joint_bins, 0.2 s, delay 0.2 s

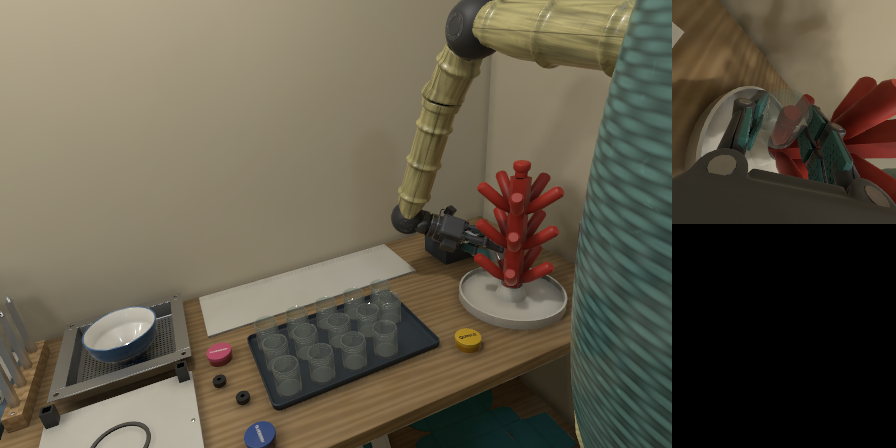R joints 100 18 4 83 -52 -85 -59, 572 -505 111, -76 -55 -35, -59 37 72, 50. Torso joints 819. Camera 72 430 673, 70 -58 -42, -67 -74 -9

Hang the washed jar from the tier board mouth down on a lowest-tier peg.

128 128 128 128 128 128 128 93 128
